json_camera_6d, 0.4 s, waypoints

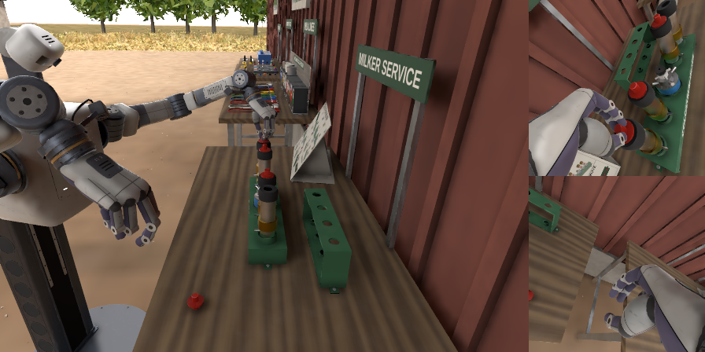R -209 90 519, -2 90 43, 98 11 -19, 24, tips 15 27 124, 24 66 125, 6 67 125, -10 40 66, -21 39 59. L -3 -149 1231, 3 91 42, -73 -27 63, 6, tips 14 -36 124, 24 -56 125, 7 -58 125, -10 -43 56, -22 -42 51. Base. Camera 641, 1 -90 -43
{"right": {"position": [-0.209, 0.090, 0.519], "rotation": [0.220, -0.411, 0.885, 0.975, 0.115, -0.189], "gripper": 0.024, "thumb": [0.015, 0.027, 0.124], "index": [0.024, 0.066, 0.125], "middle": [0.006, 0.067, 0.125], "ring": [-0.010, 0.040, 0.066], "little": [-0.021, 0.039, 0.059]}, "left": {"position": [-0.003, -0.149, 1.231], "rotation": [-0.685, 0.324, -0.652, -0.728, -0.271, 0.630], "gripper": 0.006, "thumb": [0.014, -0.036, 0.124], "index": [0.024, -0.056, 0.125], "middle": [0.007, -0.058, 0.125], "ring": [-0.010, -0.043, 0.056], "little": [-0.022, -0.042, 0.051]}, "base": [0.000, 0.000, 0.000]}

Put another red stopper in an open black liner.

{"right": {"position": [-0.207, 0.090, 0.520], "rotation": [0.220, -0.409, 0.886, 0.975, 0.117, -0.188], "gripper": 0.024, "thumb": [0.014, 0.026, 0.125], "index": [0.024, 0.067, 0.126], "middle": [0.006, 0.067, 0.125], "ring": [-0.010, 0.040, 0.066], "little": [-0.021, 0.039, 0.059]}, "left": {"position": [-0.003, -0.128, 1.240], "rotation": [-0.688, 0.315, -0.654, -0.726, -0.285, 0.626], "gripper": 0.000, "thumb": [0.018, -0.063, 0.112], "index": [0.021, -0.043, 0.120], "middle": [0.006, -0.044, 0.119], "ring": [-0.010, -0.043, 0.056], "little": [-0.021, -0.041, 0.052]}, "base": [0.000, 0.000, 0.000]}
